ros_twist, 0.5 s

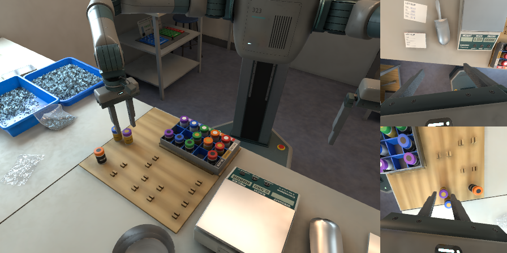R 621 -380 90, 0 0 -100, 85 -53 0, 45. L 608 309 237, 0 0 -100, 0 -100 0, 128. Base. Camera 1166 76 689, -69 -27 -67, -36 93 0

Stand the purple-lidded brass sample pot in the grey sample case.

right_twist: {linear: {x: -0.001, y: 0.001, z: -0.036}, angular: {x: 0.00, y: 0.00, z: 0.00}}
right_gripper: {position: 0.045}
left_twist: {linear: {x: 0.000, y: 0.000, z: 0.000}, angular: {x: 0.00, y: 0.00, z: 0.00}}
left_gripper: {position: 0.128}
cmd_vel: {linear: {x: 0.000, y: 0.000}, angular: {z: 0.000}}
